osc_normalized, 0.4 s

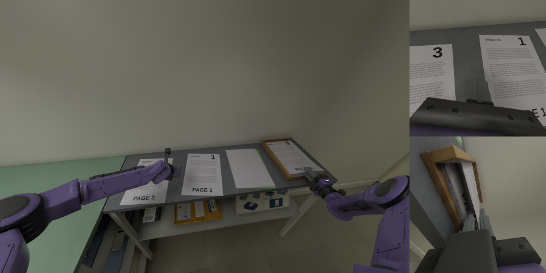R 542 -642 913, 99 -8 -6, 6 0 100, 13. L 644 60 931, 64 -27 -71, -39 -92 0, 0. Base. Camera 137 -13 1509, 80 -12 -59, -15 -99 0

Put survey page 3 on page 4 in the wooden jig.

[-0.043, 0.000, -0.001, 0.000, 0.000, 0.000, 0.73, 0.000, 0.000, 0.000, 0.000, 0.000, 0.000, 1.00, 0.000, 0.000, 0.000]
